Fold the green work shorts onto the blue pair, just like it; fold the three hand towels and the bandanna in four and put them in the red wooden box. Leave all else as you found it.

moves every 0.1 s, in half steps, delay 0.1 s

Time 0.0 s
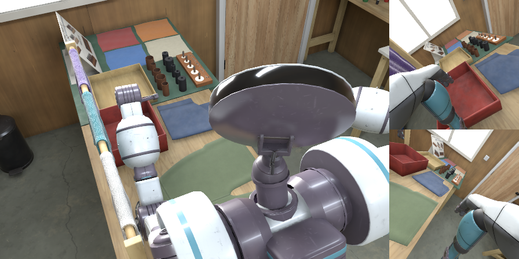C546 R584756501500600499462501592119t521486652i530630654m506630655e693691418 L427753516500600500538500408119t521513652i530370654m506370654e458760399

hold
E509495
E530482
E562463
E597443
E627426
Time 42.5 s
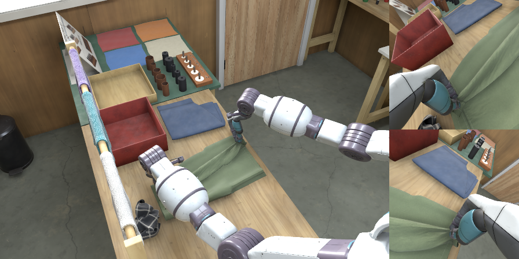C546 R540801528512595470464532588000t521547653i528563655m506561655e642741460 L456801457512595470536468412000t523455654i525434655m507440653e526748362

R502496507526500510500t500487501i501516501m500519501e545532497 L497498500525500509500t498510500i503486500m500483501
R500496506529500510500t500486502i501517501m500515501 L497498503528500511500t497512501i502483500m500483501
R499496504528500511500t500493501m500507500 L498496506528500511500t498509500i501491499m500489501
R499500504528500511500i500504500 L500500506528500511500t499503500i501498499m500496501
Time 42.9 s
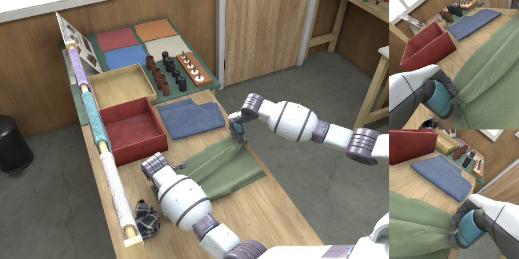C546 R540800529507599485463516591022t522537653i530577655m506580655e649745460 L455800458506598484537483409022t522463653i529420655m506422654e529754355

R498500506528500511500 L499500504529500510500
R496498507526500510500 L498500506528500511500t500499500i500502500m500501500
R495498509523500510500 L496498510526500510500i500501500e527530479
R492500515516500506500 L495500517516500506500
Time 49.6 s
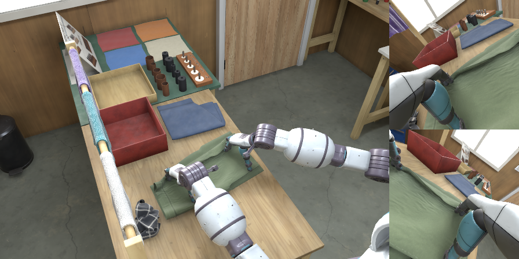C546 R538804501499600502439497579119t522478649i529628654m506634653e666762451 L475802462498600502561502421119t523520650i530369653m506364652e550773346

R496500504t499511504i500502499m500494502 L496504504t499491503m500507502
R495502506m500491503 L498502506t499491503m500506502
R495502506m500492503 L496502504t500495502
R495502506t500502501 L498502506
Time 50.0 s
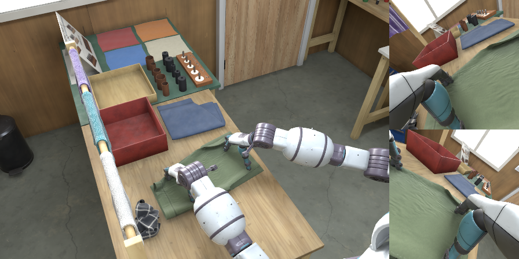C546 R537804502499600502439498579119t521485651i529625655m506633653e665761451 L474802463498600502561503421119t521515651i530370653m506369654e550772347

R496502504 L495502506
R496504504 L496502507
R495502506t500502501 L495502506
R495502506t500503501i501506498 L496502507
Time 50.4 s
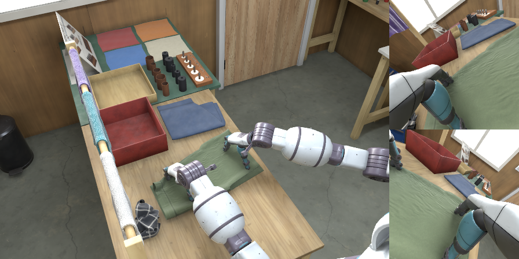C546 R536804503499600502439498579119t521484651i529625655m506630655e664761451 L473803464498600502561503421119t522515652i530370653m506369654e549772348

R496502507i501507498m499500500 L495502506
R496502507i501505498 L496502507
R496502507 L495502506t500498500
R495502506t501503501 L496502507t500498501
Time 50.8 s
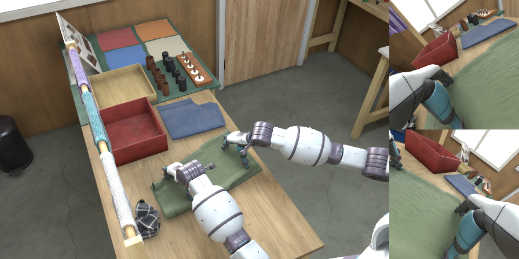C546 R535804504499600502439498579119t521485652i530630653m506630655e663760451 L473803465498600502561503421119t522515652i530370653m506370654e549771349

R495502506 L496504504m499500501
R495502506 L496502504
R496504504i500500501 L495502506
R495502506 L496502507
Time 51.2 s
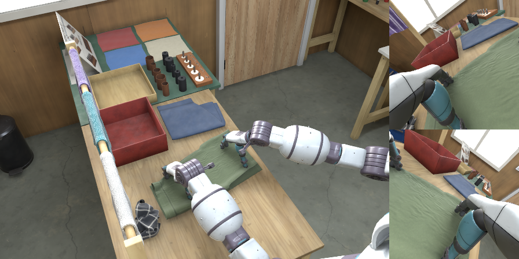C546 R534804505499600502439498579119t522486652i530630653m505630655e662760452 L472803466498600502561503421119t522514652i530370653m505370655e548770350

R496502507 L496504507
R496502507t500503501 L495502506
R496504507 L495502506m500499499
R493502507m501500500 L495502506m501499499
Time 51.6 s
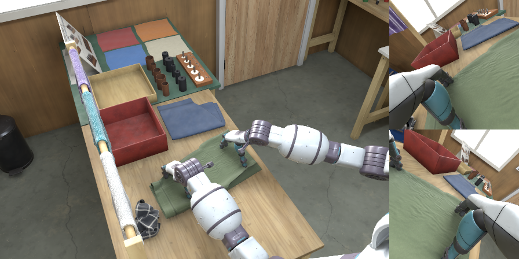C546 R534804506499600502439498579119t522486652i530630653m505630655e661759452 L471803467498600502561503421119t522514652i530370653m505370655e548770351

R493502507 L495502509t499498500
R493502507 L495502509
R496502507m500501500 L496502507
R496500507 L495502506t500498501
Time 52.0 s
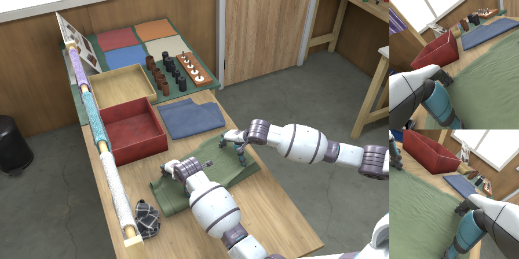C546 R532804507499600502439498580119t522486652i530630653m506630655e659758452 L470803469498600502561502421119t521514651i530370653m506370654e547769353

R496502507 L495502506
R495502506 L495502506t500497500
R495502506 L495502506t500497500
R495502506 L495502506
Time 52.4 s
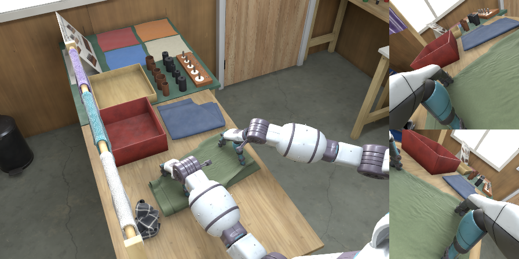C546 R532804508499600502439498579119t522486652i530630653m506630655e659758452 L469803469498600502561502421119t521514652i530370653m506370654e547769354

R495502506 L496502507t501497500
R495502506 L496502507t501497501
R496502507 L496502507t501496501
R496504507 L495502506
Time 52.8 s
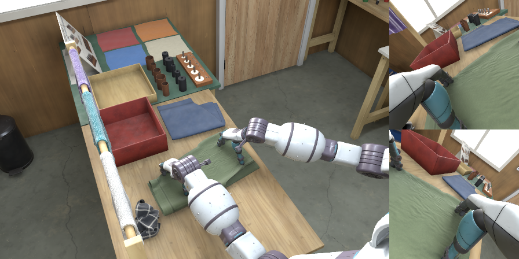C546 R531804509499600502439498579119t522486652i530630653m506630655e657757453 L468803471498600502561503421119t522512652i530370653m506370654e546768355

R495502506 L495502506m499499500
R495502506 L495502506
R493502507 L495502506
R495502509 L495502506
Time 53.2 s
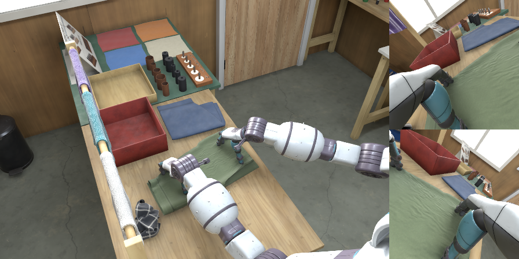C546 R530804511499600502439498580119t521486652i530630653m506630655e656756453 L468803472498600502561502421119t522510652i530370653m505370654e546767356

R496502507m499500500 L495502506
R497502506t500502500
L497502503
R499502501 Lm501499500
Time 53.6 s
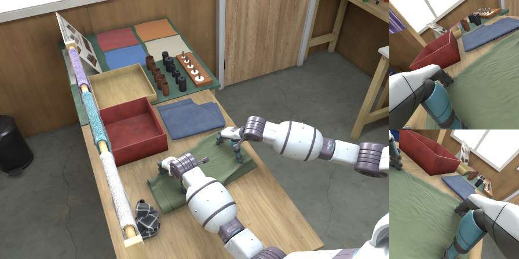C546 R529804512499600502439498580119t521486652i530630653m505630655e655756453 L467803473498600502561502421119t522510652i530370653m505370654e545766357

hold
Rm501500500 Lm501500500
Lm500500501
Rt500502501
Rt500503501
hold
Rt500504501 Lt499499500
hold
Lm500500499
Rt500503500
hold
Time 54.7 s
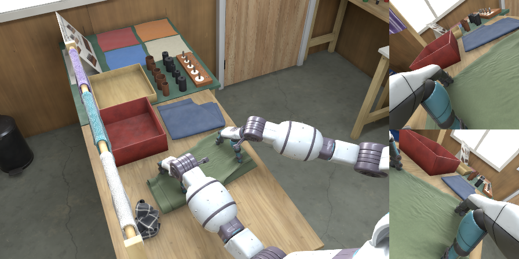C546 R529804512499600502439498580119t521488652i530630653m506630655e655756453 L467803473498600502561503421119t522509652i530370653m506370655e545766357

Rt500503500
hold
hold
Rt501501500
hold
Rt501501500
hold
Lt500499500
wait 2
Rt500502501
Lt500498500
Lt500499500
hold
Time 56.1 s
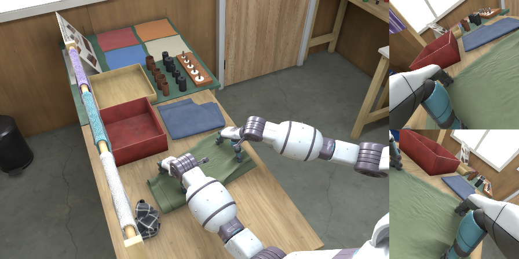C546 R529804512499600502439498579119t522490652i530630653m506630655e655756453 L467803473498600502561503421119t522509652i530370653m506370654e545766357

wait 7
Lm500499501
hold
hold
hold
hold
R500482500501500501500 L500482500m501500499
R501460499503498503500t501501500 L501460499501500501500
R501432493503494503500t500499500 L508434491504494501500t500501500m500500499
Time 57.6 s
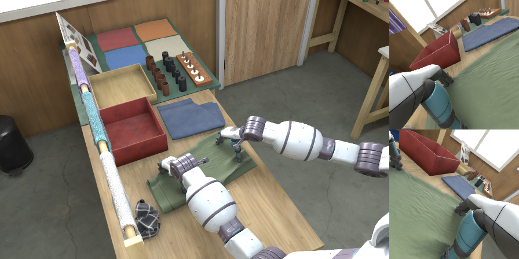C546 R529802512498600502439497579119t522491652i530630653m506630655e656756454 L467801473498600502561503421119t522509652i530370653m506370655e545766357

R505422483503488503500t499496500 L520424480504488501500t499504501
R504422469503484503500t499495500 L535426464501484501500t499505500
R505434459501482501500e522494517 L544438451500482503500
R503448452501480501500 L552454439501482501500t500501500
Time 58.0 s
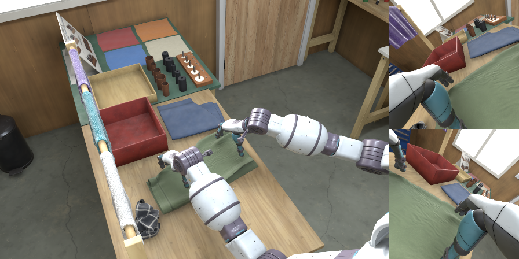C546 R530787507496600505433494574119t521487652i530630653m506630655e660755457 L471786468496600504567506426119t521514652i530370653m506370654e548770353

R504456450501480501500 L554460436501482501500
R506464449499480501500 L557468433500480500500
R506468452499480501500 L560472433499478501500
R507476453500480500500 L563478433497478500500
